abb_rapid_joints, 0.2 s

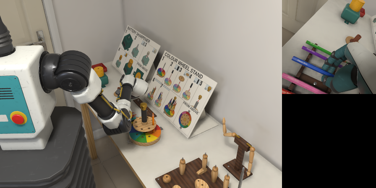R joints 17 16 78 48 -68 -34, 508 -247 833, -6 22 -97, 87 50 6, 7, tips 15 35 124, 24 58 125, 7 57 125, -10 41 64, -21 40 57. Torso joints 451. Base. Camera -733 -423 1746, 83 5 -55, 2 -100 -5
MoveAbsJ [17.4,16.1,77.5,48.0,-68.2,-34.2], vmax, fine, tool0;
g_MoveTo 7.2;
Set_thumb [14.9,35.4,124.0];
Set_index [23.5,57.8,125.2];
Set_middle [6.5,57.4,125.1];
Set_ring [-9.6,40.8,64.0];
Set_little [-20.8,39.9,57.4];
Set_torso [450.6];
Set_base [0.0,0.0,0.0];

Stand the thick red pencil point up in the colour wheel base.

MoveAbsJ [15.5,17.5,76.7,56.7,-61.1,-40.3], vmax, fine, tool0;
g_MoveTo 4.4;
Set_thumb [15.0,37.2,123.5];
Set_index [24.0,56.8,124.6];
Set_middle [6.4,56.4,124.4];
Set_ring [-9.7,40.9,64.0];
Set_little [-20.5,39.9,57.2];
Set_base [0.0,-0.1,0.0];
